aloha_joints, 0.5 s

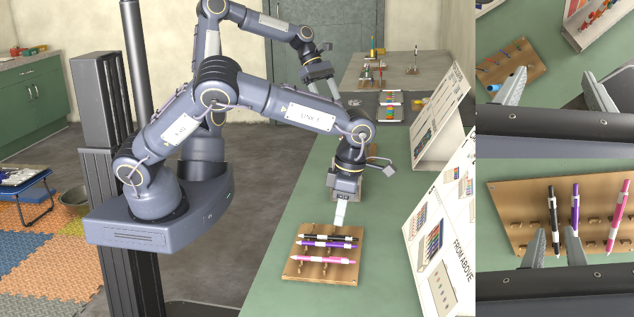R joints -1 50 12 71 -27 76 18, 544 -154 79, -18 1 -98, 8 -100 -2, 24. L joints 72 3 36 99 16 58 -82, 411 415 215, 43 -31 -85, -57 -82 0, 70. Torso joints 443. Base. Camera 734 -1239 640, -35 87 -34, 94 34 -8
[1.258, 0.055, 0.620, 1.727, 0.272, 1.016, -1.436, 0.64, -0.017, 0.872, 0.214, 1.232, -0.474, 1.333, 0.310, 0.21, 0.443, 0.000, 0.000, 0.000]

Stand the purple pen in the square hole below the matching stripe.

[1.259, 0.054, 0.620, 1.728, 0.272, 1.016, -1.437, 0.64, 0.013, 1.007, 0.181, 1.009, -0.458, 1.558, 0.214, 0.21, 0.443, 0.000, 0.000, 0.000]
